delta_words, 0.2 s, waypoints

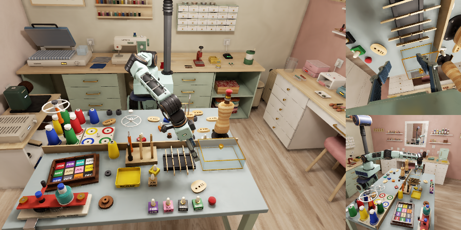R 118 689 714, 41 91 5, -12 0 99, 86. Base. Camera 1683, 2 57 82, 100 -3 0

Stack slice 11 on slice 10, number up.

R right 6 down 19 near 31 cw 17 tipright 1 B500500500
